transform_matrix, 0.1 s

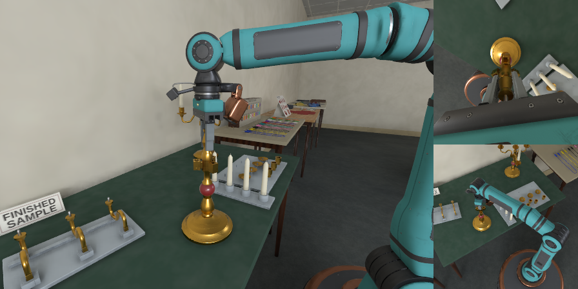R 463 391 261, 0 0 -100, 96 -27 0, 26. Base. Camera 35 679 411, 77 -58 -28, -60 -80 1
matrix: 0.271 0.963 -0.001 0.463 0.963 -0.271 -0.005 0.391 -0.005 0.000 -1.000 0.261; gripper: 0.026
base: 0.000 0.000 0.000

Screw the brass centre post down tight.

matrix: 0.271 0.963 -0.002 0.463 0.963 -0.271 -0.004 0.392 -0.004 0.000 -1.000 0.261; gripper: 0.037
